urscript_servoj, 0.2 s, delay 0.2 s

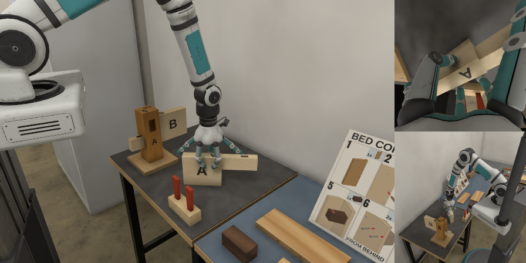R joints -13 56 106 1 18 129, 528 109 896, 0 0 -100, -45 -89 -1, 38, tips 0 -24 147, 113 -36 129, 17 24 147, -16 23 147, -113 -36 129. Torso joints 889. Base. Camera 220 -682 1434, 29 85 -44, 94 -34 -4
servoj([-0.2260, 0.9783, 1.8465, 0.0124, 0.3104, 2.2500])
rq_move(193)
set_thumb([0.000, -0.024, 0.147])
set_index([0.113, -0.036, 0.129])
set_middle([0.017, 0.024, 0.147])
set_ring([-0.016, 0.023, 0.147])
set_little([-0.113, -0.036, 0.129])
set_torso([0.889])
set_base([0.000, 0.000, 0.0000])

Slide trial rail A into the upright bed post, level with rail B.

servoj([-0.2263, 0.9424, 1.8662, 0.0097, 0.3283, 2.2443])
rq_move(229)
set_thumb([0.000, 0.006, 0.126])
set_index([0.104, -0.033, 0.136])
set_middle([0.000, 0.000, 0.132])
set_ring([0.000, -0.001, 0.131])
set_little([-0.105, -0.034, 0.136])
